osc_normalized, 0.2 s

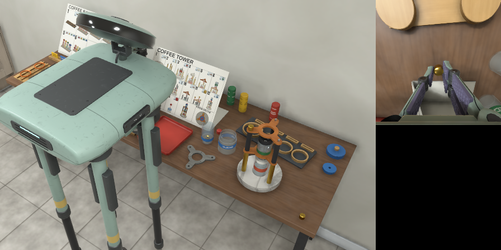R 642 345 48, 0 -1 -100, 100 0 0, 20. Base. Camera -649 -772 1253, 63 40 -66, 55 -84 2

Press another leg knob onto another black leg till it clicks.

[-0.002, 0.001, 0.015, 0.000, 0.000, 0.000, 0.85, 0.000, 0.000, 0.000]
